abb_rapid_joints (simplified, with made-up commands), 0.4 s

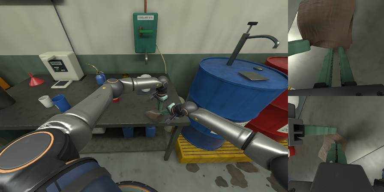R joints 80 -3 -98 63 -97 38 -98, 522 191 907, 26 60 -76, -13 -76 -64, 2. L joints 82 30 -93 58 -92 80 -164, 568 238 874, 0 -2 -100, 21 98 -2, 12. Torso joints 363. Camera 109 49 1394, 63 45 -64, 58 -82 0
T_ROB_R: MoveAbsJ [80.2,-3.2,-98.2,63.4,-97.0,38.1,-98.0], v10, fine, tool0;
T_ROB_R: g_MoveTo 2.3;
T_ROB_L: MoveAbsJ [81.6,29.6,-92.5,57.9,-91.7,80.1,-163.8], v10, fine, tool0;
T_ROB_L: g_MoveTo 12.0;
Set_torso [363.2];

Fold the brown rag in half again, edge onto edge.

T_ROB_R: MoveAbsJ [80.5,-2.9,-97.9,63.5,-96.5,38.5,-98.5], v20, fine, tool0;
T_ROB_R: g_MoveTo 3.6;
T_ROB_L: MoveAbsJ [81.2,29.5,-92.5,57.7,-91.6,79.7,-164.1], v10, fine, tool0;
